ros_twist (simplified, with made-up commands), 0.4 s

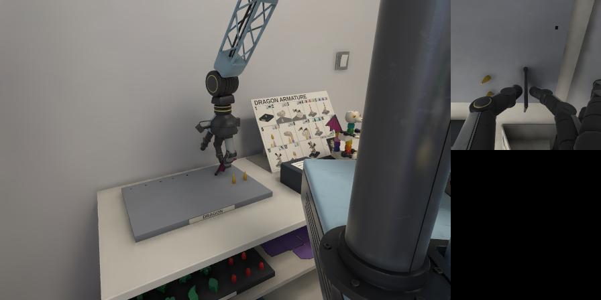R 592 453 71, 4 3 -100, 79 61 5, 13, tips 0 -19 176, 30 125 157, 0 17 178, -30 122 159. Camera -233 291 409, 93 17 -34, 17 -98 -4

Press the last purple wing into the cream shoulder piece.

twist: {linear: {x: 0.001, y: -0.001, z: -0.006}, angular: {x: 0.00, y: 0.00, z: 0.00}}
gripper: {position: 0.000}
thumb: {thumb_x: 0.000, thumb_y: 0.018, thumb_z: 0.000}
index: {index_x: 0.000, index_y: 0.000, index_z: 0.000}
middle: {middle_x: 0.000, middle_y: -0.017, middle_z: 0.000}
ring: {ring_x: 0.000, ring_y: 0.000, ring_z: 0.000}
